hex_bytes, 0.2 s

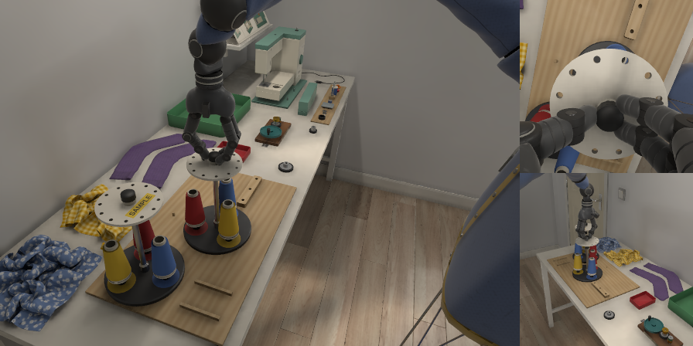R -99 484 751, 0 100 0, 99 0 -12, 16, tips 0 -20 175, 15 19 177, -15 19 177. Base. Camera 1503, 2 58 81, 100 -4 0

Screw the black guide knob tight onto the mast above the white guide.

8118007FE7ED7F9CBFFD5800800800800800800800800800800800800
